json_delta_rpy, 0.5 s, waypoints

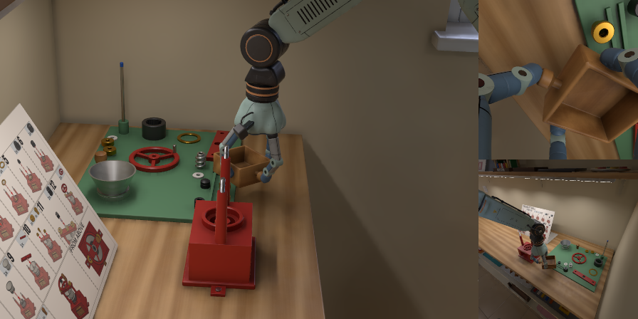R 500 -62 88, 0 0 -100, 73 -68 0, 70, tips 0 -25 146, 45 25 147, -45 26 146. Base. Camera 318 1121 692, 16 -88 -44, -98 -20 4

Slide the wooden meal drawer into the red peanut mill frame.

{"arm": {"position": {"x": -134.4, "y": 72.4, "z": -16.5}, "rotation": {"roll": 0.2, "pitch": 0.6, "yaw": 33.0}, "grip": 0.39, "thumb": {"thumb_x": 0.0, "thumb_y": 9.5, "thumb_z": -3.4}, "index": {"index_x": -21.0, "index_y": -7.0, "index_z": -3.0}, "middle": {"middle_x": 20.8, "middle_y": -8.3, "middle_z": -3.0}}}
